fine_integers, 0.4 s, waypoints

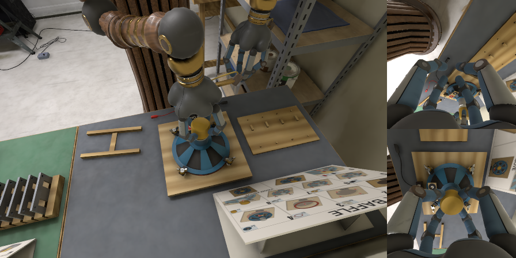R 564 -47 158, 6 9 -99, 57 -82 -5, 51, tips 0 -34 178, 35 0 178, 0 36 178, -36 0 178. L 399 190 148, 6 -16 -99, 40 91 -12, 35, tips 0 28 179, 27 0 179, 0 -27 179, -27 0 179. Base. Camera 860 -173 621, -53 18 -83, 39 92 -4
56437,-4727,15803,-29268,-9114,-1286,5085,0,-3432,17810,3509,44,17757,17,3613,17849,-3586,49,17772,39919,19034,14808,6218,29813,-2180,3520,0,2755,17896,2731,-4,17852,23,-2725,17870,-2726,15,17885,0,0,0

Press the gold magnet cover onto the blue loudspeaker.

56425,-4739,13649,-29241,-9145,-1367,3583,0,165,15622,-1309,-214,14548,162,-1592,14244,1291,194,14376,39926,19027,14810,6218,29813,-2173,3525,0,2711,17895,2799,-53,17897,31,-2739,17868,-2704,16,17877,-2,4,3
